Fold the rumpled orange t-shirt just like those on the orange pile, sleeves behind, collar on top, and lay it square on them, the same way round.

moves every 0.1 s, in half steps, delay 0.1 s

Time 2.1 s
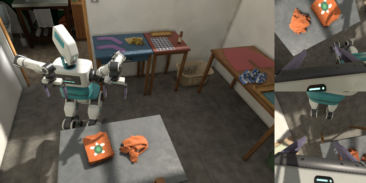C543 R358757494500600500600500490128e293704529 L467738482500600500400500510128e469700551

hold
B500500502
B500500507
B500500513
B500500520
L502500501 B500500527
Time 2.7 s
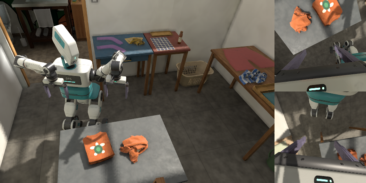C543 R361757494500600500600500493128e294704527 L470738485500600500400500507128e470700553

B500500534
R502500501 B500500539
B500500545
B500500551
L501500503 B500500556
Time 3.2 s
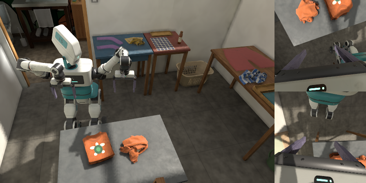C543 R375757494500600500600500508128e303704518 L485738502500600500400500492128e474700568

B500500560
B500500565
B500500569
R502500501 B500500572
B500500575
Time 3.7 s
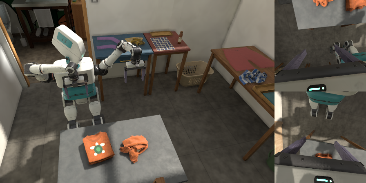C543 R397757499500600500595500533128e321704505 L502738534500600500405500467128e475700595

B500500578
B500500580
B500500581
B500500582
B500500583
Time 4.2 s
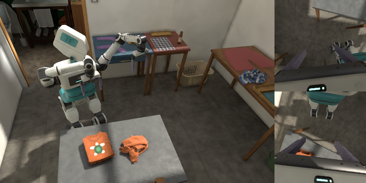C543 R423757513500600500580500560128e348704496 L511738578500600500420500440128e468700627

B500500583
B500500581
B500500580
B500500578
B500500576
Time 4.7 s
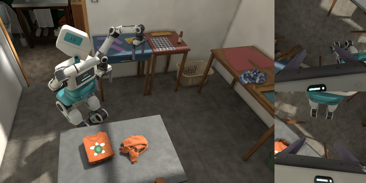C543 R443757535500600500557500582128e378704495 L507738624500600500442500418128e450700657

B500500573
B500500569
B500500565
B500500561
R501500498 B500500557
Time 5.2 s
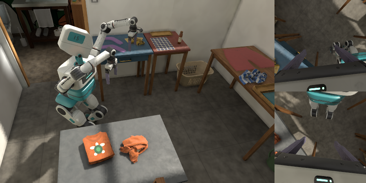C543 R454757557500600500533500594128e402704502 L492738660500600500466500406128e427700678

B500500552
B500500546
L501500498 B500500540
B500500534
B500500527
